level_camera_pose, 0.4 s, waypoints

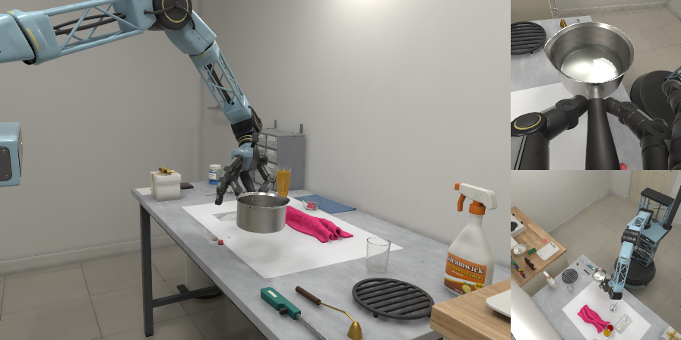R -1 296 1119, 10 64 -76, -99 -5 -16, 18, tips 0 -22 175, 30 95 176, 0 19 177, -30 94 176. Camera 479, 0 20 98, 100 -2 0
R500574530510564424401495484018t500500500i500500500m500500500r500500500

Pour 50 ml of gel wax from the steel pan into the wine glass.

R498573532532563430411495455003t500522490m500467484
